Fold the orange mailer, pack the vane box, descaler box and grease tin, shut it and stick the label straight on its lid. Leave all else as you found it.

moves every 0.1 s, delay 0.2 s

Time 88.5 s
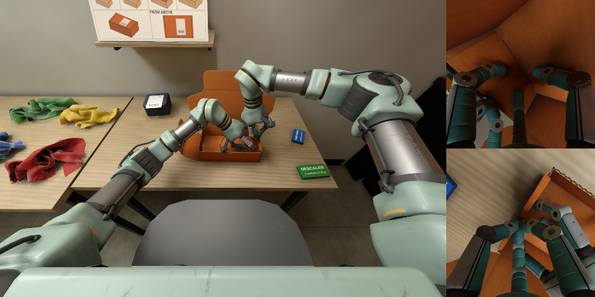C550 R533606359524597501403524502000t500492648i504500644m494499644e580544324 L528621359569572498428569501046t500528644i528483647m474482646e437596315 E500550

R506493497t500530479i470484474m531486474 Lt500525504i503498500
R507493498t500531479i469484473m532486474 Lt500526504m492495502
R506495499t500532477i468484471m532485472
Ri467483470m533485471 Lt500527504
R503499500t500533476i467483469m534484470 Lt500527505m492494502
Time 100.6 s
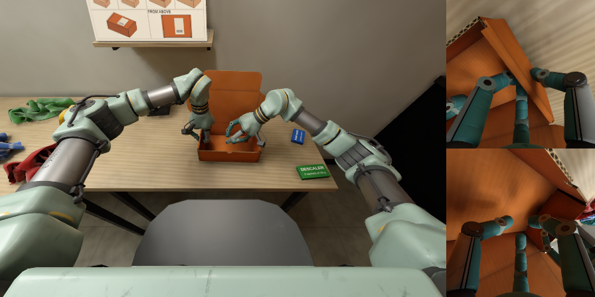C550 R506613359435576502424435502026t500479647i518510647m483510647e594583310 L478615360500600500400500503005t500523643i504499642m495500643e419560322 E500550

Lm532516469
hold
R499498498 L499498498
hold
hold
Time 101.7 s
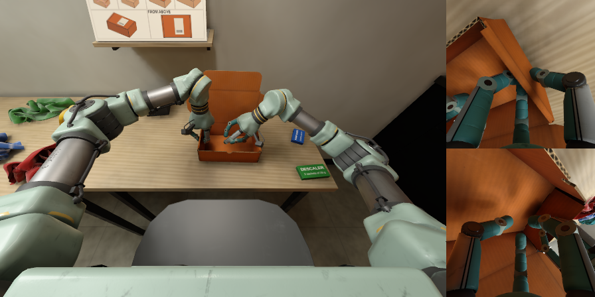C550 R500614358433574501426433502026t500479647i518510647m483510647e589586312 L478615359500600500400500503005t500523644i504500642m495500643e418560322 E500550

R459515499
R468514498
R478512498
R487509498
R493509498m501503500
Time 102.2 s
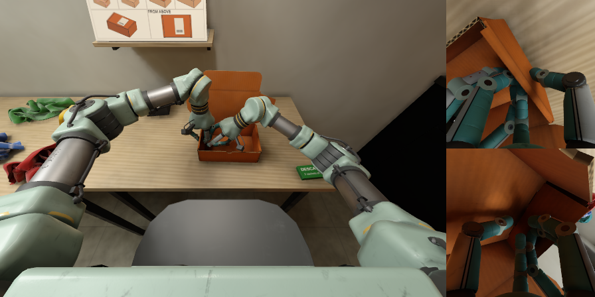C550 R485619358430571501429430501026t500479647i518510647m482509647e578590314 L478615359500600500400500503005t500523644i504500642m495500643e419560322 E500550

R497511498m501504500 L501498499
R498512498 Li469515470
Rm501503500
hold
Rt500495502
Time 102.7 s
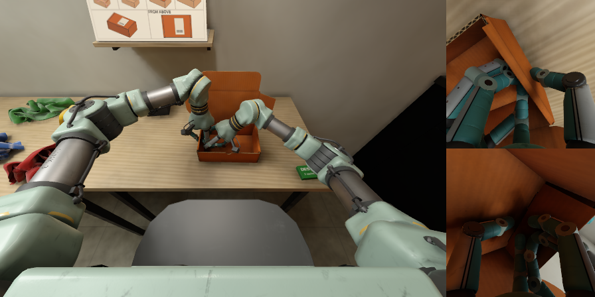C550 R483621359431573499427431503024t500482645i518510647m481511647e576590315 L478615359500600500400500503005t500523644i504500643m495500643e418560322 E500550

Rm501501500
Rt500493503
Rt500492503
Rt500487503i503502500m497502500 Li470515471
R498506498t500482503i506504500m494504500 L500496499t500481491i479510482m523510481
R497505498t500480503m493505499 L499495498t500492498i499498497m503499496
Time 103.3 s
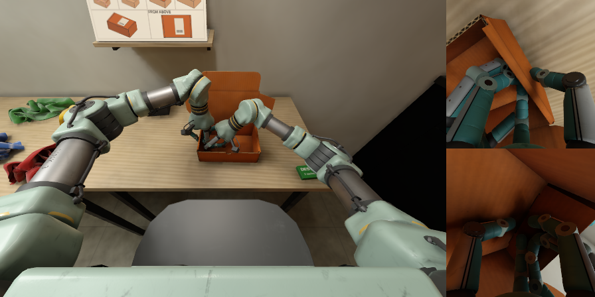C550 R483622359432573499427432503025t500483645i519511647m481512647e576590315 L478615360500600500400500503005t500523644i504500643m495500643e418560322 E500550

R497504498t500479504m493505500 L497495498500499500500t500500503i514489504m487489503
R497504498t500478504i503502500 L496495497t500501503i516489504m484488503
R497504498t500479504i503503501m494507502 L496495497m483489504
Rt500479504i503504501 L496495498i510494503m486491503
Rt500487504i499503501m498507502 L498486498i510495502m487493503
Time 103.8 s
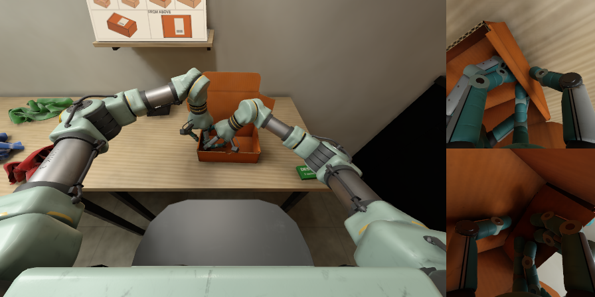C550 R482621359431572499428431501037t500475644i525511646m475510645e575590315 L477614359500600500400500502021t500524647i513491645m486491645e417560322 E500550

Rt500501501i489498498m508500499 L499476499i511496502m488494502
Rt500511497i480492492m518494494 L500466499i511496502m488495502
Rt500518493i472488486m526489488 L500464499
Rt500513495i484492492m518493493 L500473499i501499501m500500501
Rt500488505i515509507m485511508 L499483499i497502500m506503500
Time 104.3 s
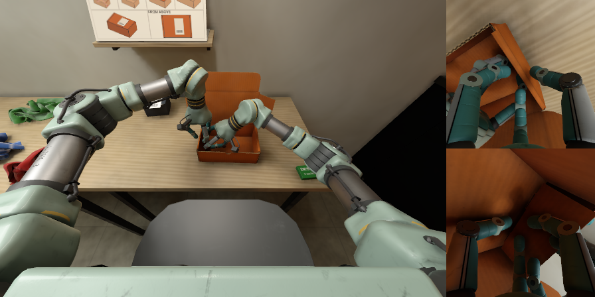C550 R482622359432573498427432502010t500484642i510505640m489505640e575590315 L476606359500600500400500502040t500524647i525486647m473484647e416554322 E500550

Rm481513510 Li496502499m507504499
L500497498500499500500i496502499
Rt500488503m488507503 Lm503502499
Rm492505502
Rt500489502m493505502
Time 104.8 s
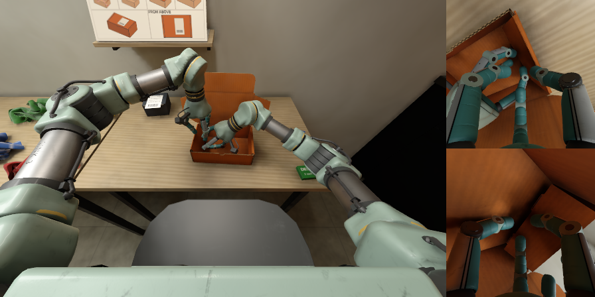C550 R481622359430572501428430501034t500479645i524513646m477513646e576592314 L476602359500600500400500501033t500524647i521488647m479488647e417551322 E500550

Rt500488502 L500499500
Rt500485503
Rt500484504m498502501
Rt500484504 L500499499500500502500t500494499i496502500m504502500
Rt500484505m500502501 L499499499500500506500
Rt500483505 L499500499500500509500t500494499i496502500m504502500
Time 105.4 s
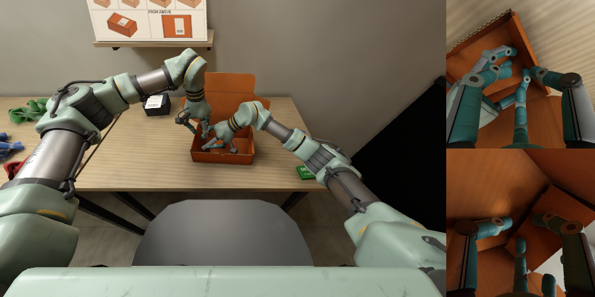C550 R481622359430571501429430501039t500477643i524514647m472515647e576592314 L476602359500600500400500501031t500524647i520489647m479488646e417551322 E500550

Rt500483505m501502500 L499500499500500511500t500495500i496502500m504502500
Rt500482505 L499500500500500511500t500496500i496502500m504502500
Rt500482505m502501499 L499500500500500511500t500496500i496503500m504503500
Rt500481505m502501500 L499500500501500511500t500496500i496503500m504503500
Rt500481505 L498500499501500512500t500496500i495503500m504503500
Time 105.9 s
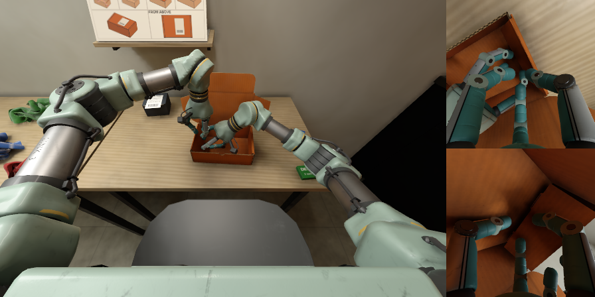C550 R481621359429571501429429501039t500476644i524514647m473515647e576592314 L476602359489599500401489501017t500515646i514492647m485491647e422547324 E500550

Rt500481505m502501500 L499500499501500510500t500496500i495502500m504502500
Rt500480505 Lt500496500i495502500m505502500
Rt500480505m502500500 L500499500500500503500t500496500i495503500m505502500
Lt500496500i495503500m505503500
Rt500479505 Lt500496500m505503499
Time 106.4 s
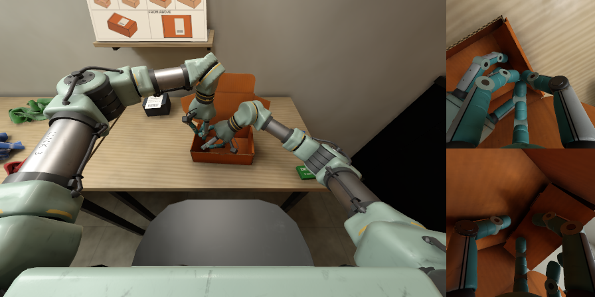C550 R481621359429571501429429501039t500475645i524514647m475515647e576592314 L475603359476597501403476501003t500509646i508495647m491495647e427544325 E500550

L500499499t500492496i488507493m511507493
Lt500495498i493504496m506504497
L497499499500501500500i493504496m506504497
Rt500479505 L492498499500502500500
Rm500501500 L487498499500503500500
L484498499500504500500
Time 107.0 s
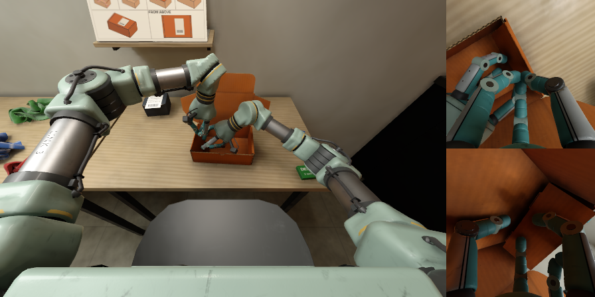C550 R481621359429571501429429501038t500474646i524514647m476514647e576592314 L474603359476597501403476501000t500507647i506496648m493496648e427544325 E500550

Rt500478504m499501500 L486501499500504500500
L490505499
R502505499500501499500 L495507499
R502502498500502499500m499501500 L498508500i494503496
R501499497500503499500 L500506500
